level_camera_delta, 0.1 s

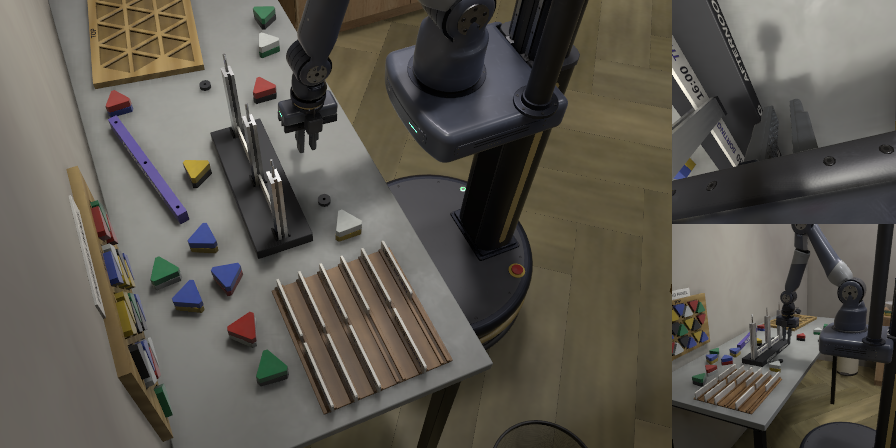R -71 1070 957, -6 100 -2, 93 7 37, 16. Base. Camera 1167, -1 82 57, 100 1 0

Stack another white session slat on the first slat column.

R523502451500499498501 B500500500
